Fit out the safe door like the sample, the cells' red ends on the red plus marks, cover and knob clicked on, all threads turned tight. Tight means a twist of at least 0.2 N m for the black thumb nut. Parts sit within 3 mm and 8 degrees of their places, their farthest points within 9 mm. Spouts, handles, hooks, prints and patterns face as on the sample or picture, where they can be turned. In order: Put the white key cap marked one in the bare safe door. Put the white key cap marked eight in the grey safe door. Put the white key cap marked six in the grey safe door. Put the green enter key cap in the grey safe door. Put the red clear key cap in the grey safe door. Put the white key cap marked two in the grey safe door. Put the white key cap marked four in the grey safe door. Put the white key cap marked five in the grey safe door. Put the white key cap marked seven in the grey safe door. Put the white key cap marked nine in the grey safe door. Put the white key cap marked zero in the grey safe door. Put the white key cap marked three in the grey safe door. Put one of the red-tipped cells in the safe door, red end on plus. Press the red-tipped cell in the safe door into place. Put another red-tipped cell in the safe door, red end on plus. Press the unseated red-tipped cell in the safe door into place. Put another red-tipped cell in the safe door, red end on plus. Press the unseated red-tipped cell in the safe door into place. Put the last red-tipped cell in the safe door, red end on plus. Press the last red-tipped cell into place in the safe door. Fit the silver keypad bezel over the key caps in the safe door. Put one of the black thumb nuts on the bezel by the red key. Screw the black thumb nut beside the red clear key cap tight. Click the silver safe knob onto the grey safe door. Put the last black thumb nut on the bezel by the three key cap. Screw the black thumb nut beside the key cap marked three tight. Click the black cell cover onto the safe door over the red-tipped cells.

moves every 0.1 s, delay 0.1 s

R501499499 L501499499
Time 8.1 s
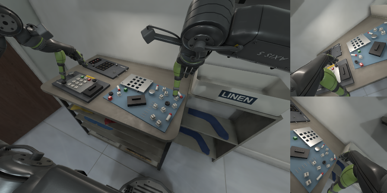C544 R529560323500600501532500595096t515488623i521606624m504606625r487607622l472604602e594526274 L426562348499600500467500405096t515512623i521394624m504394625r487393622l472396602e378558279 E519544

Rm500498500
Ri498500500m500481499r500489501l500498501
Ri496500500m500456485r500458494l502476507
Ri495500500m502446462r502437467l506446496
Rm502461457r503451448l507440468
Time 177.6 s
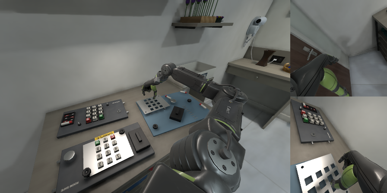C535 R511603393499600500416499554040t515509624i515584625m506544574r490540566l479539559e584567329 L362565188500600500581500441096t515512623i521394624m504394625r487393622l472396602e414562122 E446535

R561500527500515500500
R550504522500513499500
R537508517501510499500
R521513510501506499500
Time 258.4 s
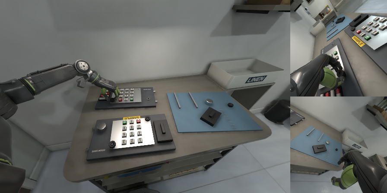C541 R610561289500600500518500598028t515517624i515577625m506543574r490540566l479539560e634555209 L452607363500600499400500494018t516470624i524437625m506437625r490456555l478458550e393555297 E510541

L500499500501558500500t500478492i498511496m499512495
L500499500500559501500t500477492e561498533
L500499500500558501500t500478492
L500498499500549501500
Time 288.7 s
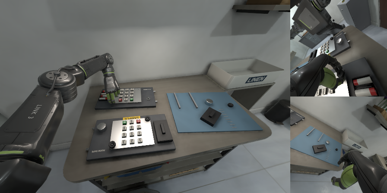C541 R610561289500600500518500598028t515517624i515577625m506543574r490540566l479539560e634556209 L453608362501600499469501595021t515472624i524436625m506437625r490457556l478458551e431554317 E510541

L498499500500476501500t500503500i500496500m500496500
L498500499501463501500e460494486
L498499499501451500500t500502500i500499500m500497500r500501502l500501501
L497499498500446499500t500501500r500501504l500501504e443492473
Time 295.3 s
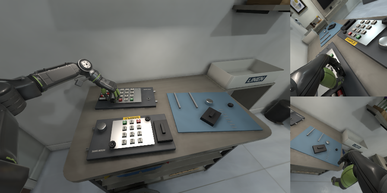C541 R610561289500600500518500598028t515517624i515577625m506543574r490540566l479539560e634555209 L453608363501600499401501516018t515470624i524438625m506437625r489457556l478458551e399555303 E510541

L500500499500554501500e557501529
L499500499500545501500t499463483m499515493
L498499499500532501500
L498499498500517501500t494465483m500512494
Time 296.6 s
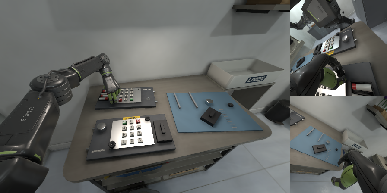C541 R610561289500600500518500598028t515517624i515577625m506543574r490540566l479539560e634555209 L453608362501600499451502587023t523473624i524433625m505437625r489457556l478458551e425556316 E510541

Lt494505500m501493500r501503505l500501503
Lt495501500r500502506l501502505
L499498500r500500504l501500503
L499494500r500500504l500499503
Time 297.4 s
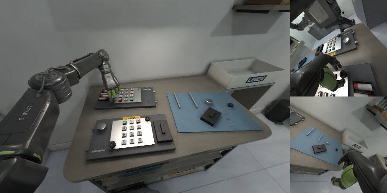C541 R610561289500600500518500598028t515517624i515577625m506543574r490540566l479539560e634555209 L453602363501600499451501587034t515478624i524428625m506429625r490460565l478460558e426554316 E510541

L500483499e502487500
L499491499l501501501
hold
L499499500
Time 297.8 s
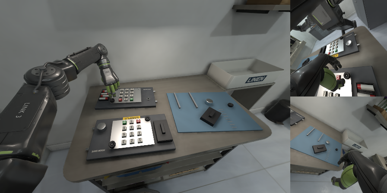C541 R610561289500600500518500598028t515517624i515577625m506543574r490540566l479539560e634555209 L453597363502600499451502587034t515478624i524428625m506429625r490460566l479461559e426549316 E510541

hold
L499499499
B501499499
B504492496
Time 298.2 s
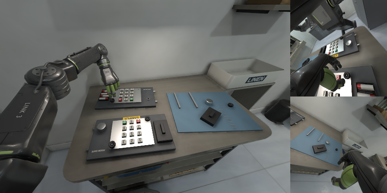C541 R610561289500600500518500598028t515517624i515577625m506543574r490540566l479539560e634555209 L453597363502600499451502587034t515478624i524428625m506429625r490460566l479461560e427549316 E510541

B509481490
B515468484
B520458478
B524450474
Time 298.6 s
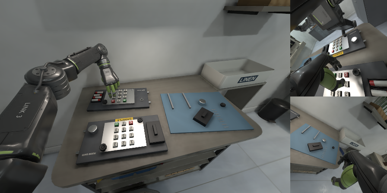C541 R610560289500600500518500598028t515517624i515577625m506543574r490540566l479539560e633556209 L454597363502600499451502587034t515478624i524428625m506429625r490460566l479461560e425549315 E510541

B526445471
B527443470
B526444471
B524448472
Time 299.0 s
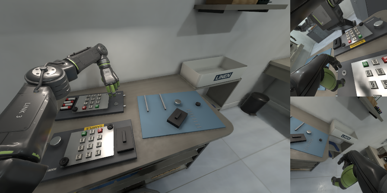C541 R610561289500600500518501598028t515517624i515577625m506543574r490540566l479539560e630555209 L453597363502600499451502587034t515478624i524428625m506429625r490460566l479461560e422549314 E510541

B522454475
B518463480
B513473486
B507485492
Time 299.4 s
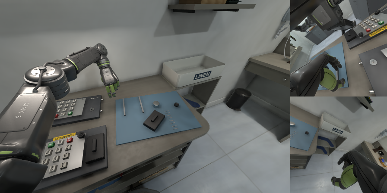C541 R609561289499600500518500598028t515517624i515577625m506543574r490540566l479539560e631555209 L452596363501600499451502587034t515478624i524428625m506429625r490460566l479461560e423549315 E510541

hold
hold
hold
hold
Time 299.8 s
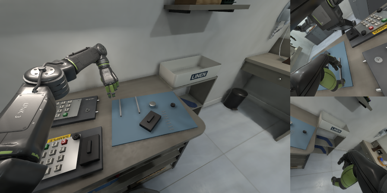C541 R609560289500600500518500598028t515517624i515577625m506543574r490540566l479539560e634555209 L452597363502600499451502587034t515478624i524428625m506429625r490460566l479461560e426549316 E510541

hold
hold
hold
hold
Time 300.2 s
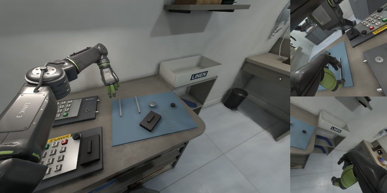C541 R610561289500600500518501598028t515517624i515577625m506543574r490540566l479539560e634555209 L453597363502600499451502587034t515478624i524428625m506429625r490460566l479461560e427549316 E510541

hold
hold
Lt500507500i500493500m501492500
hold
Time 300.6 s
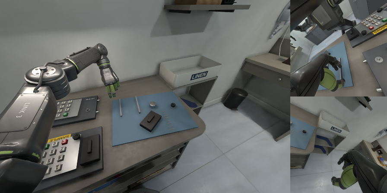C541 R610561289500600500518500598028t515517624i515577625m506543574r490540566l479539560e634555209 L453597363502600499451502587035t515478624i524428625m506428625r490460566l479461560e427549316 E510541

hold
hold
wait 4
L503499499
L509499498500499500500
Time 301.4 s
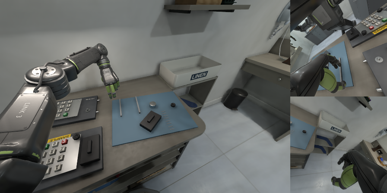C541 R610561289500600500518500598028t515517624i515577625m506543574r490540566l479539560e634555209 L453597363502600499451502587049t515485624i524421625m507421625r490460566l479461560e427549316 E510541

L520499497500498500500
L533499496500496500500
L545500495500495500500
L554500494500494500500e519498504
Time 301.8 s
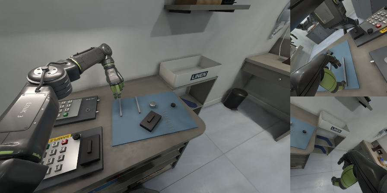C541 R610561289500600500518500598028t515517624i515577625m506543574r490540566l479539560e634555209 L461597362501600499448502585049t515485624i524421625m507421625r490460566l479461560e429549317 E510541

L559499493500493500500e523497504
L560498493501493500500e527498505
L560499493501494500500e531500503
L558500493500494499500e534501502
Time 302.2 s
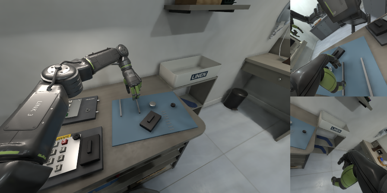C541 R610561289500600500518500598028t515517624i515577625m506543574r490540566l479539560e634555209 L486597360500600499440501580049t515485624i524421625m507421625r490460566l479461560e438549318 E510541

L551503494500494499500
L539509496501495500500
L526516497501497500500
L514521498
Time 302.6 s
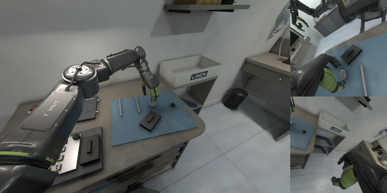C541 R609561289500600500518500598028t515517624i515577625m506543574r490540566l479539560e633555209 L508599357500600499434501575049t515485624i524421625m507421625r490460566l479461560e452550319 E510541

L505520499500499499500
L501512499
L499505499
L499501499
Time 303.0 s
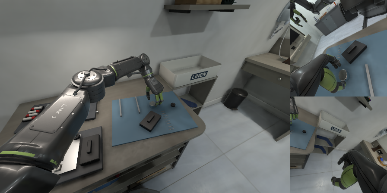C541 R609561289500600500518500598028t515517624i515577625m506543574r490540566l479539560e634555209 L512607357500600499432501574049t515485624i524421625m507421625r490460566l479461560e454555319 E510541

hold
hold
L498503500
L498507500
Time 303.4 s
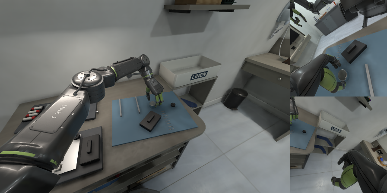C541 R609561289500600500518500598028t515517624i515577625m506543574r490540566l479539560e633555209 L512607357501600499432501574049t515485624i524421625m507421625r490460566l479461560e454555319 E510541

L499509499
L499509499
L499505499
hold
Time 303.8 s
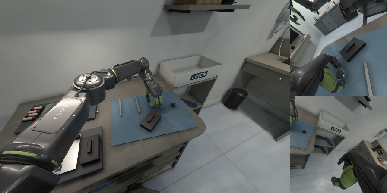C541 R609561289500600500518500598028t515517624i515577625m506543574r490540566l479539560e634555209 L512612357501600499432501574049t515485624i524421625m507421625r490460566l479461560e454557319 E510541

hold
L499499499t500495500i500505500m500504500
hold
Lt500495500i500505500m500504500
Lt500496500i499506500m500504501
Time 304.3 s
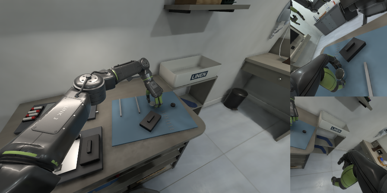C541 R609561289500600500518500598028t515517624i515577625m506543574r490540566l479539560e634555209 L512612357501600499432501574041t515481624i524426626m507424625r490460566l479461560e454558319 E510541

Li500506500m500504501
Lt500497500i500506500m500505500
Lt500501500i500500499m500506500
Lm500506500
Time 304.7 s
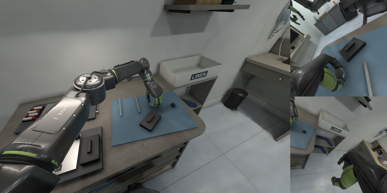C541 R609561289500600500518500598028t515517624i515577625m506543574r490540566l479539560e634555209 L512612357501600499432501574034t515479624i524431626m507429626r490460566l479461560e454558319 E510541

Lt500496499i499504499m500501499
Lt500487498i499507499m500502498r500500498l500499498
Lr500500497l500500497
L499495499t501487498i499507499m499504499r500500497l501500497
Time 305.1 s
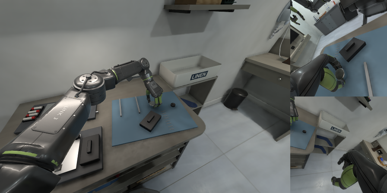C541 R609561289500600500518500598028t515517624i515577625m506543574r490540566l479539560e634555209 L512612357501600499432501574033t515479624i524431625m507430625r490460565l479461558e454558319 E510541

L499490499m499506499r500500497l501500497e502491500
L497482499t502487497i499508498m500506498r500500497
L492475499500499500500r500500497l500500498
L480472497500497500500t502486497i499509498m500506498r500500497l500500498
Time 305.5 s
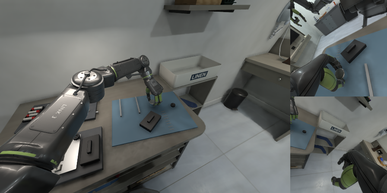C541 R609561289500600500518500598028t515517624i515577625m506543574r490540566l479539560e633555209 L512607357501600499432501574032t515478624i524432625m506431625r490460561l479461555e454555319 E510541

L467473495500494500500t502484497l500499498
L451480494500492500500t502482496i499510498m499507498r500499497l500499498
L439488493500490500500e434488487
L432494491500488500500l500499499e431493481
